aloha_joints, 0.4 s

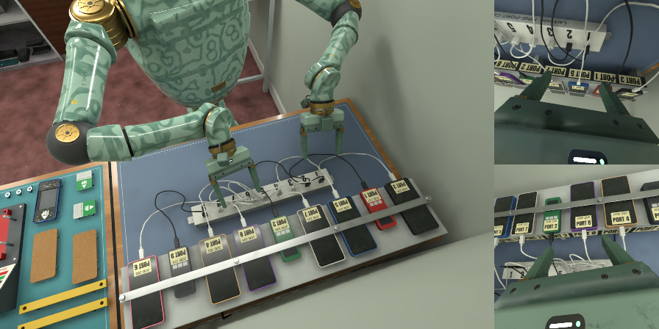R joints 85 41 -102 118 60 -99 -49, 522 -186 188, 70 -15 -70, -21 -98 0, 90. L joints 70 36 -79 103 65 -72 62, 556 91 172, 54 -29 -79, 49 87 1, 90. Torso joints 390. Base. Camera 736 -320 832, -38 28 -88, 61 79 -1
[1.224, 0.625, -1.379, 1.799, 1.134, -1.261, 1.085, 0.82, 1.490, 0.717, -1.778, 2.066, 1.040, -1.733, -0.859, 0.82, 0.390, 0.000, 0.000, 0.000]

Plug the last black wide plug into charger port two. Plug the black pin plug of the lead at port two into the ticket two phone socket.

[1.373, 0.551, -1.330, 1.400, 1.553, -1.253, 0.545, 0.82, 1.532, 1.050, -1.793, 2.277, 0.941, -1.507, -1.147, 0.82, 0.390, 0.000, 0.000, 0.000]
